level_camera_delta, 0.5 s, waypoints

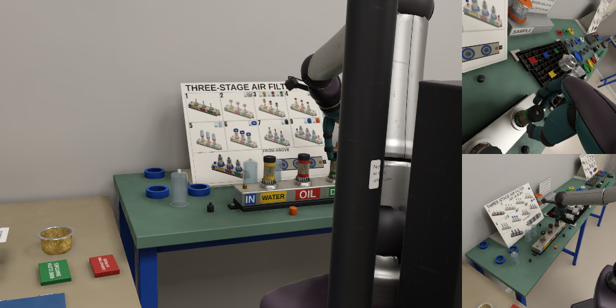R 267 290 1241, -1 100 -1, 74 1 68, 34, tips 15 22 124, 23 71 125, 6 71 125, -10 40 66, -21 39 58. Base. Camera 409, 0 23 97, 100 -2 0

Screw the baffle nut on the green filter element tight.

R501500499501393501501t500500500i500500500m500500500r500500500l500500502 B500499500
